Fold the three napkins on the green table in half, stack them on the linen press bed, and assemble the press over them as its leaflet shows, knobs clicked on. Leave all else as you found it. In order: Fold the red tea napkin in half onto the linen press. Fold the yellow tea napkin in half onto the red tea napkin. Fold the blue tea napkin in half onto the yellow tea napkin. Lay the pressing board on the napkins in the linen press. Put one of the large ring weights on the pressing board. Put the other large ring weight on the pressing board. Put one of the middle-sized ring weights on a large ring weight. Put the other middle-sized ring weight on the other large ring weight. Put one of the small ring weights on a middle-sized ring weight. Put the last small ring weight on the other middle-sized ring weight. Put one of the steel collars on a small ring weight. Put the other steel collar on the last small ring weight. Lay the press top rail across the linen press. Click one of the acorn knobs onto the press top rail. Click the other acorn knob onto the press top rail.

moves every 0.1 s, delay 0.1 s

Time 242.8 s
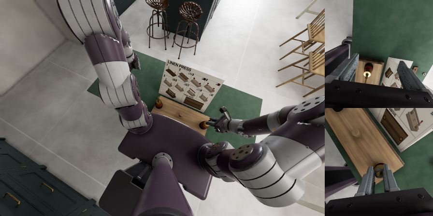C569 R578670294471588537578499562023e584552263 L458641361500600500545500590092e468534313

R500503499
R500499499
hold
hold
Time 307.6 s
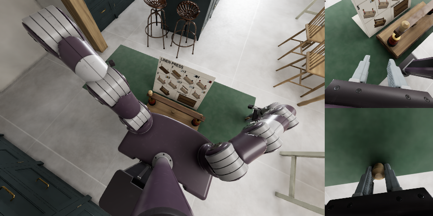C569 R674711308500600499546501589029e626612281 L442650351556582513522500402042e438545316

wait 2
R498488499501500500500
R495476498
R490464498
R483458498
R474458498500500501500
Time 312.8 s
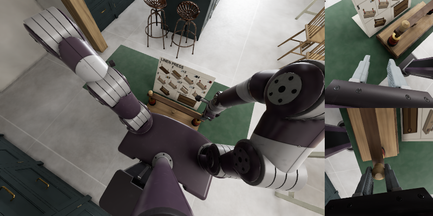C569 R565659299500600500546500589029e562538272 L442650351556582513522500402042e439546316

R500503499
R501504499
R501504499
R501504499
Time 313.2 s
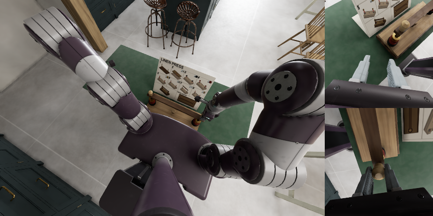C569 R565661299500600500546500589029e562539274 L442650351556582513522500402042e439546316

R501500499
hold
hold
hold
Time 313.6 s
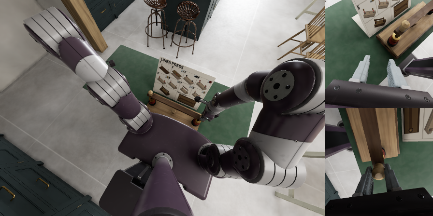C569 R565661299500600500546500589029e562539274 L442650351556582513522500402042e439546316

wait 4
R501501499
R501502499
R500503499
R500502499
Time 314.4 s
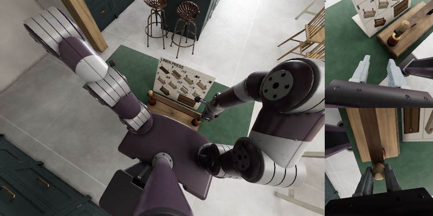C569 R565662299500600500546500589029e562540275 L442650351556582513522500402042e439546316

R501502499
R501502499
R501502499
R501502500
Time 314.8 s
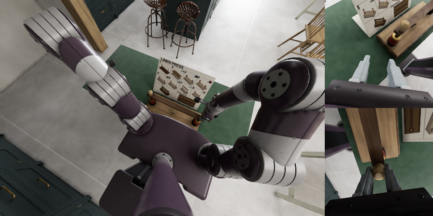C569 R565663299500600500546500589029e562540276 L442650351556582513522500402042e439546316

R501502500
R501503499
hold
R501502499
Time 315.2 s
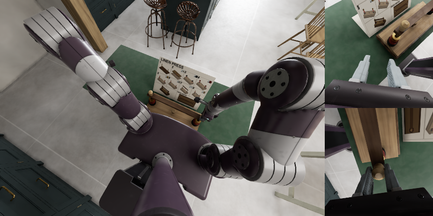C569 R565664299500600500546500589029e562541276 L442650351556582513522500402042e439546317

R501502500
R501502499
R501502498
R500502499
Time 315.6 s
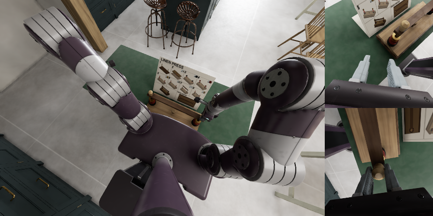C569 R565663299500600500546500589029e562541276 L442650351556582513522500402042e439546317

R500502500
hold
hold
R501502501
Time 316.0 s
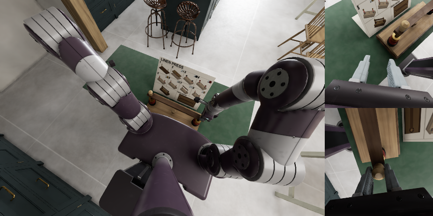C569 R565663299500600500546500589029e562541276 L442650351556582513522500402042e439546317

R502502501
hold
R502502500
R503502499
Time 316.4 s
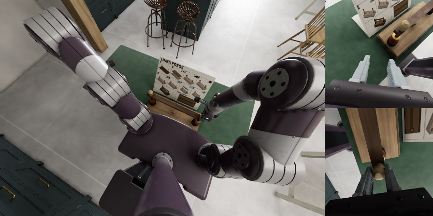C569 R565663299500600500546500589029e563541277 L442650351556582513522500402042e439546317

hold
R502502499
R501502498
R500502497
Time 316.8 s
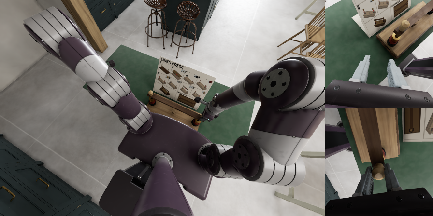C569 R565663299500600500546500589029e563541276 L442650351556582513522500402042e439546316

hold
R499502498
R498502499
hold
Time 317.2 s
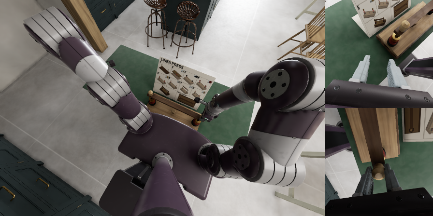C569 R565663299500600500546500589029e562541276 L442650351556582513522500402042e439546316

R498502499
R498502500
R497502501
hold
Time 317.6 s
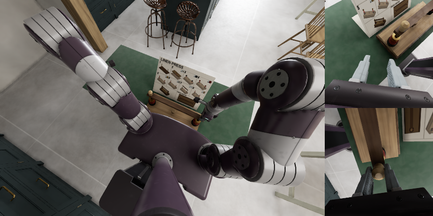C569 R564663299500600500546500589029e561541276 L442650351556582513522500402042e438546317

R498502502
R499502502
R501501501
R502502500
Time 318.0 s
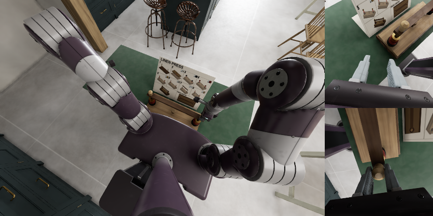C569 R564663299500600500546500589029e562541277 L442650351556582513522500402042e439546317

R503502500
R503502499
hold
hold
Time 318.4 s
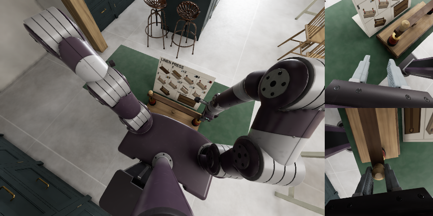C569 R565663299500600500546500589029e563541276 L442650351556582513522500402042e439546317

R503502499
R504502500
hold
R504502499
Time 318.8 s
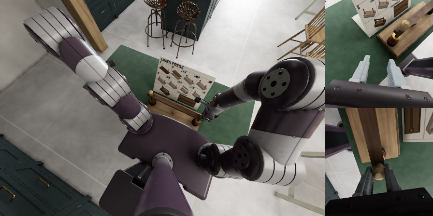C569 R566663299499600500546500589029e563541276 L442650351556582513522500402042e439546317

R505502499
R506502499
R506502498
R504503498
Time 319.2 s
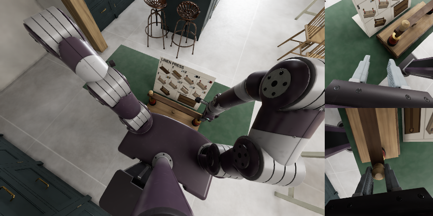C569 R566663299499600500546500589029e564541276 L442650351556582513522500402042e440546316

R502503498500500500500
R502504498500500501500
R502504498500500502500
R501505499
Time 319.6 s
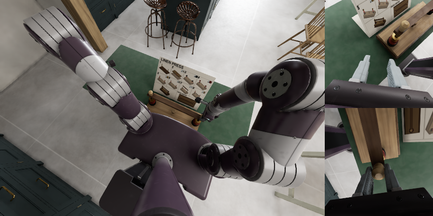C569 R565664299498600501546500589029e563541276 L442650351556582513522500402042e439546316

R500505499500500500500
R500506499500500501500
hold
R500506499
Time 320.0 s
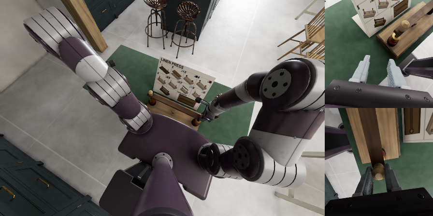C569 R565664299496600501546500589029e564541276 L442650351556582513522500402042e439546317

R500507499
R501500500500500500500
hold
hold
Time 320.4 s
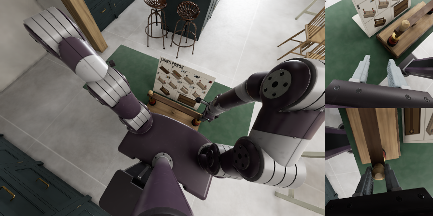C569 R565664299497600501546500589029e564541276 L442650351556582513522500402042e439546316

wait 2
R502498500
hold
R502497500
hold
